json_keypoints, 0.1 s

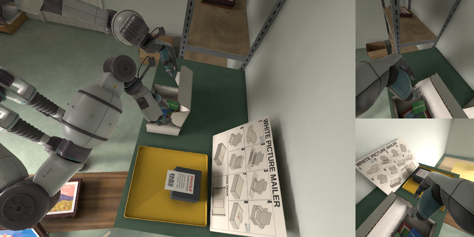R 753 -55 1059, 48 40 -78, 37 -90 -24, 20, tips 21 30 153, 22 86 155, 9 55 93. L 743 183 1060, 55 -33 -77, -17 -94 29, 20, tips 21 -30 154, 22 -87 155, 9 -55 93. Base. Camera 776 -448 1692, 3 51 -86, 98 14 12
{"right": {"points": [696.5, -103.7, 1152.6, 746.0, -37.2, 1063.5, 761.0, -73.4, 1054.0], "thumb": [21.4, 29.6, 153.0], "index": [22.4, 86.2, 154.7], "middle": [8.5, 54.6, 93.0]}, "left": {"points": [677.9, 222.6, 1151.9, 740.1, 163.9, 1065.4, 746.7, 201.9, 1053.8], "thumb": [21.1, -29.8, 153.6], "index": [22.2, -86.6, 155.2], "middle": [8.7, -54.5, 93.1]}, "base": [0.0, 0.0, 0.000]}

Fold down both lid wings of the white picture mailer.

{"right": {"points": [697.0, -100.4, 1154.1, 748.8, -35.6, 1065.1, 761.2, -72.4, 1054.6], "index": [22.2, 86.3, 154.7], "middle": [8.4, 54.4, 93.6]}, "left": {"points": [678.0, 222.8, 1152.2, 740.2, 164.0, 1065.7, 746.9, 201.9, 1054.1], "index": [21.6, -87.2, 155.5], "middle": [8.6, -53.8, 92.8]}, "base": [0.1, 0.1, 0.000]}
